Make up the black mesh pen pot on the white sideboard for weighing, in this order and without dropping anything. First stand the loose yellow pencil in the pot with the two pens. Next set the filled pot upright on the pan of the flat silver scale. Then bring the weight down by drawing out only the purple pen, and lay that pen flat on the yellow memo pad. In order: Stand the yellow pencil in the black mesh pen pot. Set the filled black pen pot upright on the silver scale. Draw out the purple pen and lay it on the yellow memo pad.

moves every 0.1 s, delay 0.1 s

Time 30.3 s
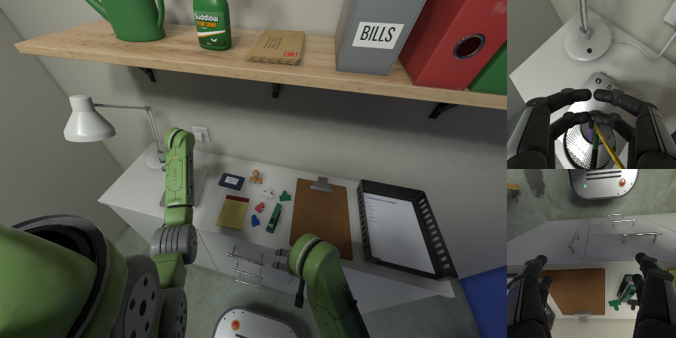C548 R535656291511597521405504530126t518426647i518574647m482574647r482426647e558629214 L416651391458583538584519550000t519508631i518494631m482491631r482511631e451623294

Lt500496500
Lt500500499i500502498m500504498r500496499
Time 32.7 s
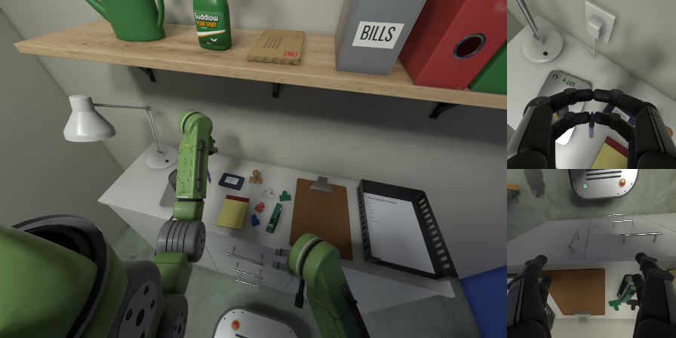C548 R535656291511597521405504530126t518426647i518574647m482574647r482426647e558628214 L451637390485586548596501528000t519508630i518495630m482492631r482511631e457619291

L533513455492517499500
L533513456492517499500
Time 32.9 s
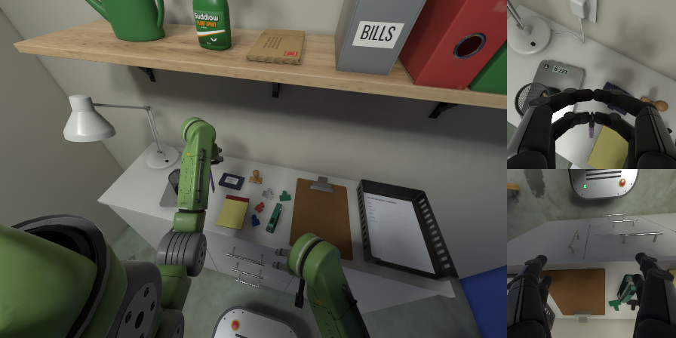C548 R535656291511597521405504530126t518426647i518574647m482574647r482426647e557628214 L458640380491589545599502516000t519508630i518495630m482492631r482511631e458621285

L533514456492517499500
L533514456492516499500
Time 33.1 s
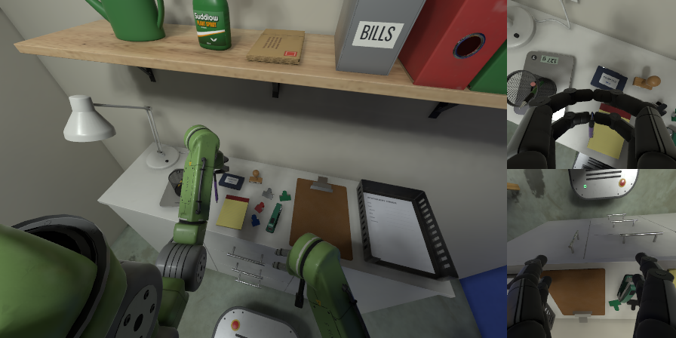C548 R535656291511597521405504530126t518426647i518574647m482574647r482426647e557628214 L465643372496591542600502504000t519508630i518495630m482492631r482511631e459622278

L532515457491516499500
L532519462490516500500
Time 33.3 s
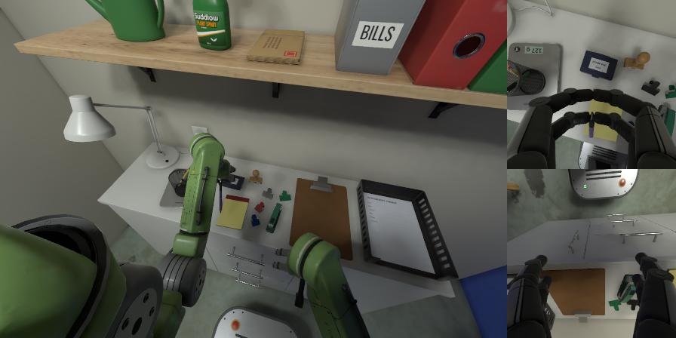C548 R535656291511597521405504530126t518426647i518574647m482574647r482426647e557628214 L472646363501593537600502493000t519508630i518495630m482492631r482511631e459623273

L527528484488513501500
L520537508486508501500e508500525
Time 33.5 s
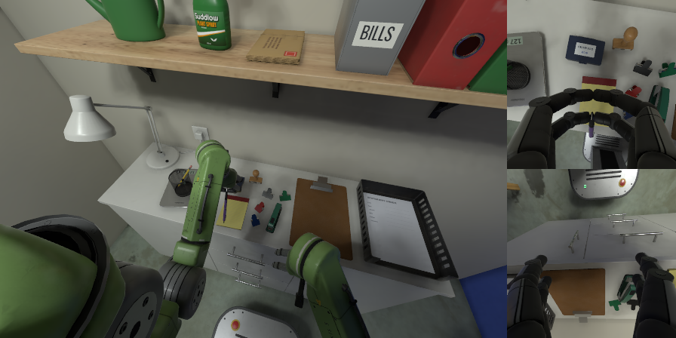C548 R535656291511597522405504530126t518426647i518574647m482574647r482426647e557628215 L478651358503596529598502483000t519508630i518495630m482492631r482511631e460623272

L512540522486503501500e509499537
L507538525488501502500
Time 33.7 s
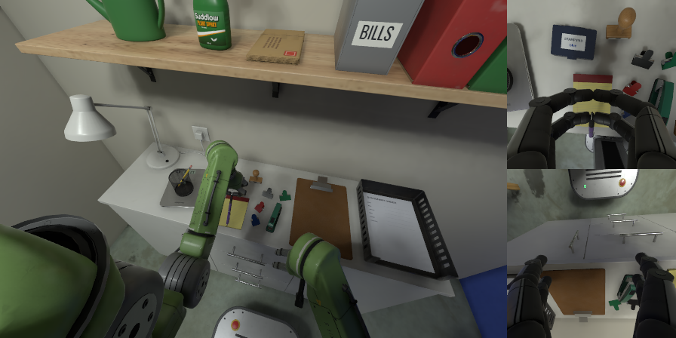C548 R535656291511597522405504530126t518426647i518574647m482574647r482426647e557628215 L481659362503598519598501480000t519508630i518495630m482492631r482511631e462622280

L504535522490500502500
L502534516491500502500
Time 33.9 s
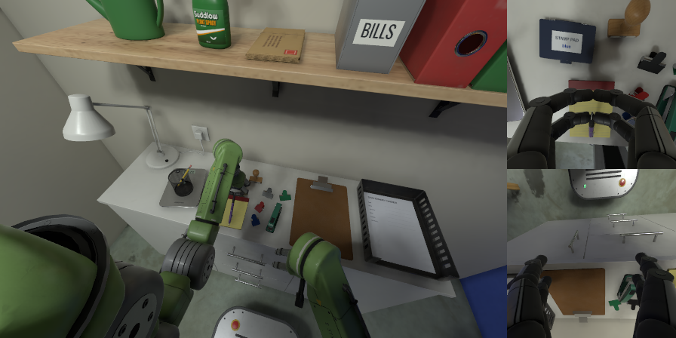C548 R535655291511597521405504530126t518426647i518574647m482574647r482426647e557628214 L482667366501599511598501480000t519508630i518495630m482492631r482511631e463621286

L501531511492500501500i500502499
L501528507493500501500
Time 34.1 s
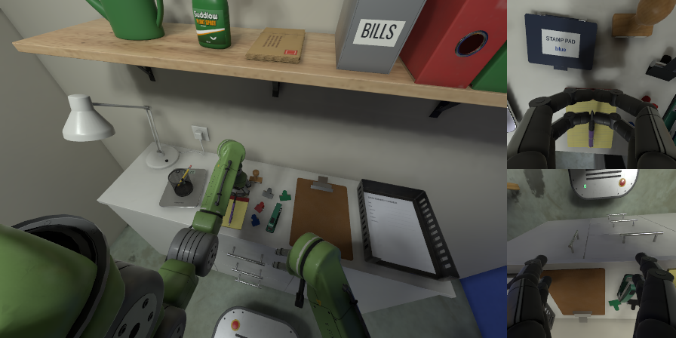C548 R535655291511597521405504530126t518426647i518574647m482574647r482426647e557628214 L482674369500600504598501480000t519508630i518495630m482492631r482511631e465621292

L500522504494500501500
L500516502496500501500
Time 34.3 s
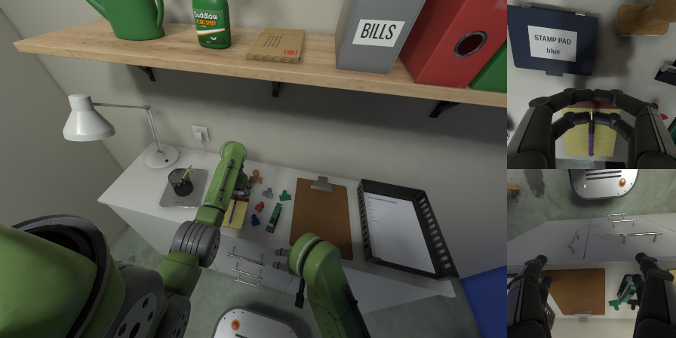C548 R535655291511597522405504530126t518426647i518574647m482574647r482426647e557628214 L483679370499600499598500480000t519508630i518495630m482492631r482511631e465620296

L499508501498500501500
hold
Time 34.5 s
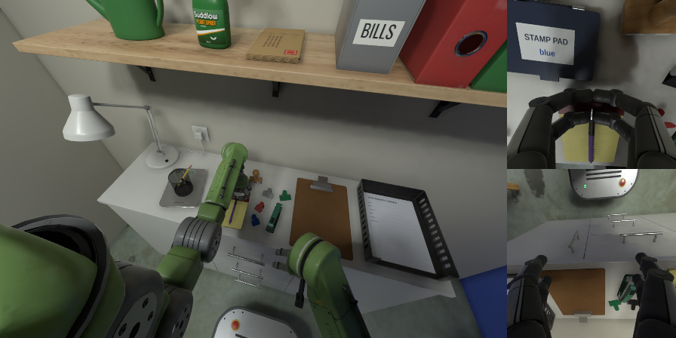C548 R535656291511597521405504530126t518426647i518574647m482574647r482426647e557628214 L482681370499600497598501480000t519508630i518495630m482492631r482511631e466620297

L500499499
hold
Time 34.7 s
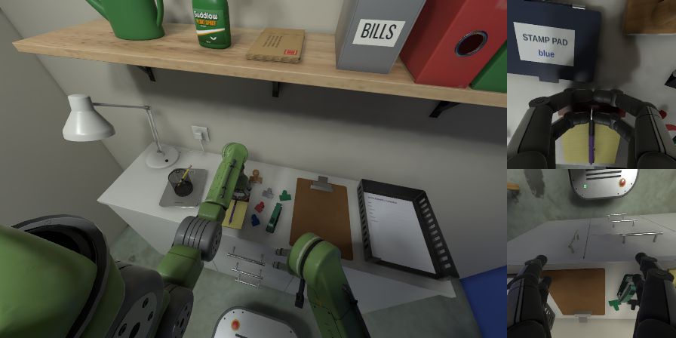C548 R535655291511597521405504530126t518426647i518574647m482574647r482426647e557628214 L482681370499600497598501480000t519508630i518495630m482492631r482511631e466620297

hold
hold
L500499499t500499499i500501499m500503498
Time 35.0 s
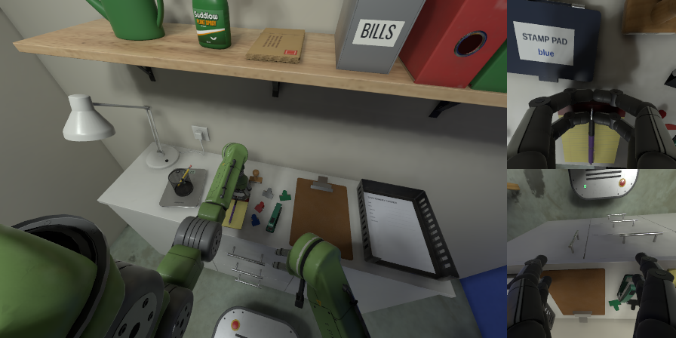C548 R535656291511597521405504530126t518426647i518574647m482574647r482426647e557628214 L483681371499600497598501480000t519508630i518495630m482492631r482511631e466620297

L500498499t500505500i500495500m500498499r500502499
Lt500512501i500486501m500489500r500509500
L500496499t500515501i500481501m500485500r500513500
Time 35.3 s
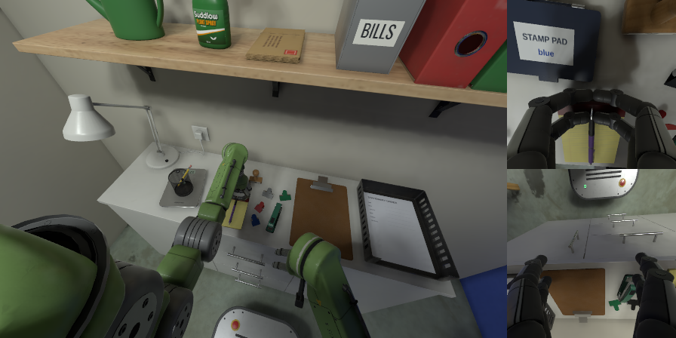C548 R535656291511597521405504530126t518426647i518574647m482574647r482426647e557628214 L483681370499600497598501480002t519511630i518493630m482490630r482512630e466620297

L500489499t500512501
L499479497501500500500t500505500i500492500
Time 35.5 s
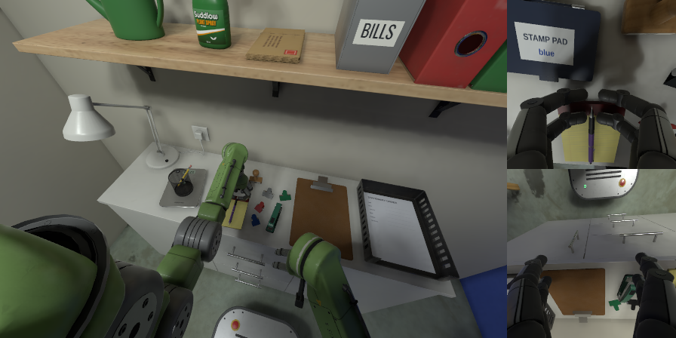C548 R535655291511597521405504530126t518426647i518574647m482574647r482426647e557628214 L483680370499600497598501480024t519521631i518481631m482481631r482520630e466619297

L497468490505500499500e496499483
L495461480510500497500e492504468
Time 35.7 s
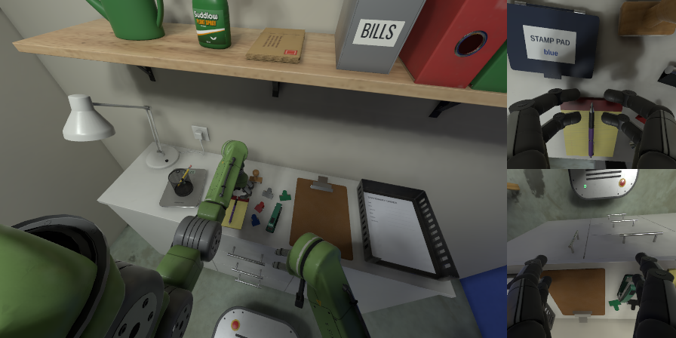C548 R535656290511597521405504530126t518426647i518574647m482574647r482426647e557628214 L482675370499600498598501480032t519524631i518476631m482477631r482523630e465619294

L494463473513500497500e490508457
L494470472514500497500e490509456
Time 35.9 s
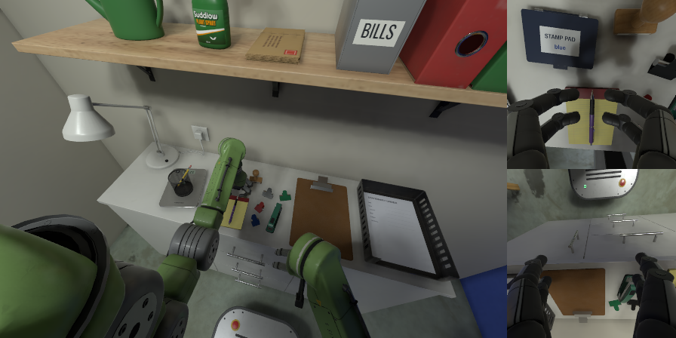C548 R535656290511597521405504530126t518426647i518574647m482574647r482426647e557628214 L481667365501600507598500480032t519524631i518476631m482476631r482524630e463621284

L495480478510500498500e492508465
L496487487506500498500e495504478
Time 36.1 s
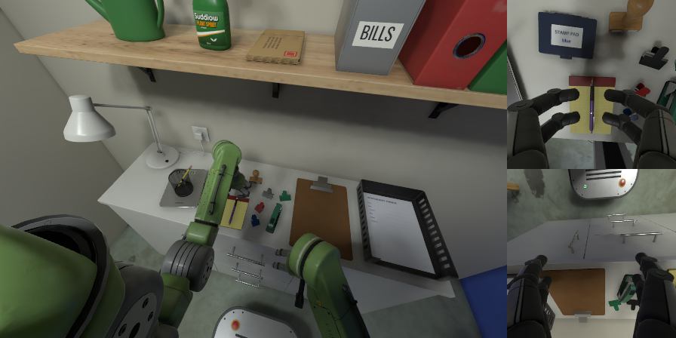C548 R535656291511597521405504530126t518426647i518574647m482574647r482426647e558628214 L480662361503598517598500480032t519524631i518476631m482476631r482524630e461623277

L498494494503500499500e498502490
Le499501496
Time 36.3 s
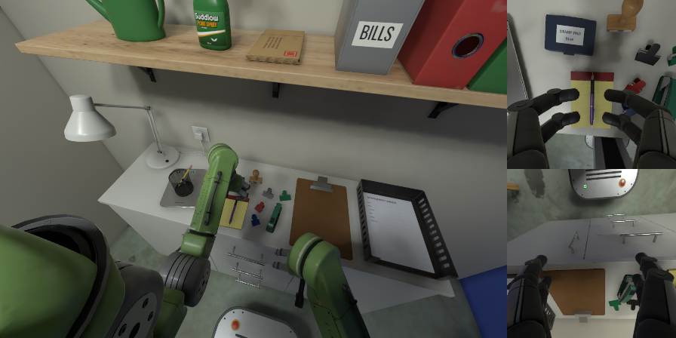C548 R535656291511597521405504530126t518426647i518574647m482574647r482426647e557628215 L480659359505598521598500480032t519524631i518476631m482476631r482524630e460624275

hold
hold
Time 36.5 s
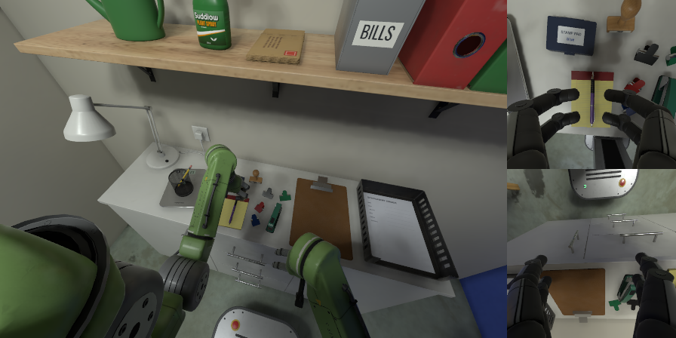C548 R535656291511597521405504530126t518426647i518574647m482574647r482426647e557628214 L480659358504598522598500480032t519524631i518476631m482476631r482524630e460624274

hold
hold
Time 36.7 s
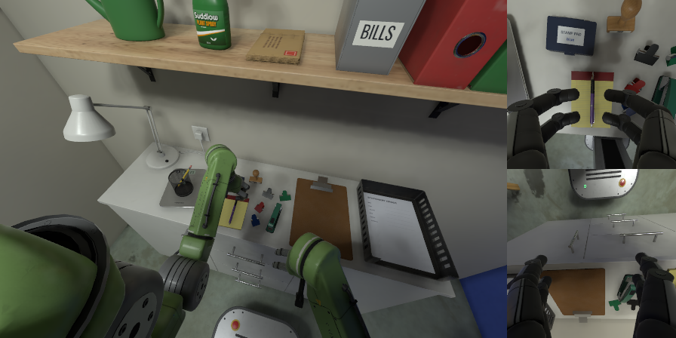C548 R535656291511597521405504530126t518426647i518574647m482574647r482426647e557628214 L480659358504598521598500480032t519524631i518476631m482476631r482524630e460623274

hold
hold
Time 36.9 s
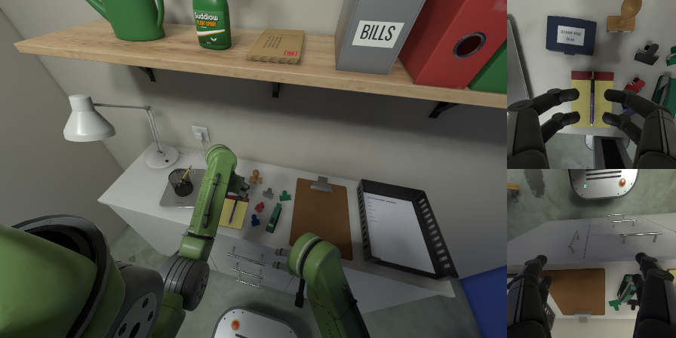C548 R535656291511597521405504530126t518426647i518574647m482574647r482426647e557628214 L480659358504598521598500480032t519524631i518476631m482476631r482524630e460623274

hold
hold
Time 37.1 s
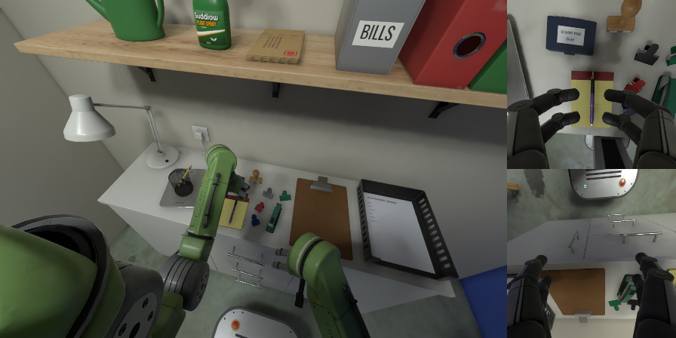C548 R535656291511597521405504530126t518426647i518574647m482574647r482426647e557628214 L480659358504598521598500480032t519524631i518476631m482476631r482524630e460623274

hold
hold
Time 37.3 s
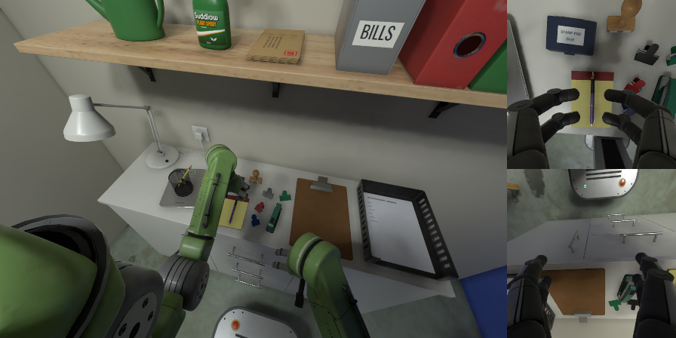C548 R535656291511597521405504530126t518426647i518574647m482574647r482426647e557628214 L480659358504598521598500480032t519524631i518476631m482476631r482524630e460623274

hold
hold
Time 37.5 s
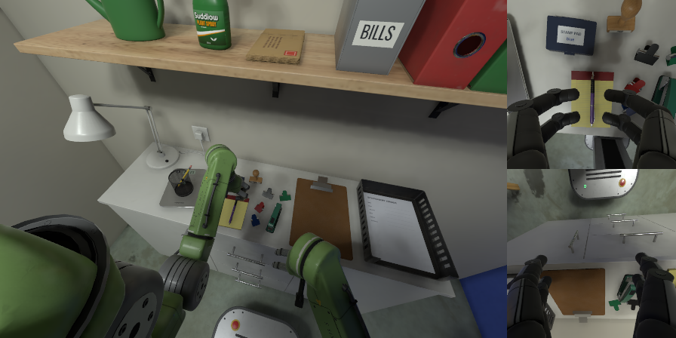C548 R535656291511597521405504530126t518426647i518574647m482574647r482426647e557628214 L480659358504598521598500480032t519524631i518476631m482476631r482524630e460623274

done
